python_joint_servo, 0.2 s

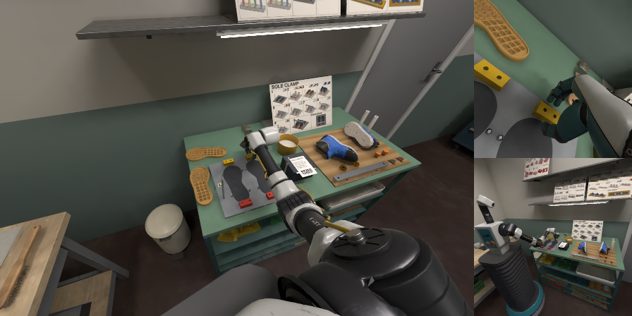R joints 30 23 69 21 -63 0, 588 -431 41, 2 0 -100, 99 -14 2, 36, tips 14 21 124, 24 72 125, 6 72 125, -10 41 63, -21 40 57. Torso joints 416. Base. Head -30 45. Camera 66 -46 670, 61 -35 -71, -50 -87 0
arm.servo_j([0.523, 0.410, 1.212, 0.361, -1.091, 0.001])
arm.gripper.move(0.036)
arm.move_thumb(0.014, 0.021, 0.124)
arm.move_index(0.024, 0.072, 0.125)
arm.move_middle(0.006, 0.072, 0.125)
arm.move_ring(-0.010, 0.041, 0.063)
arm.move_little(-0.021, 0.040, 0.057)
torso.move(0.416)
base.move(0.000, 0.000, 0.000)
head.move(-0.524, 0.785)

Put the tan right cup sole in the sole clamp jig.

arm.servo_j([0.482, 0.496, 1.337, 0.408, -1.177, 0.077])
arm.move_thumb(0.015, 0.022, 0.124)
arm.move_middle(0.007, 0.073, 0.125)
arm.move_ring(-0.010, 0.040, 0.066)
arm.move_little(-0.021, 0.039, 0.059)
head.move(-0.522, 0.784)
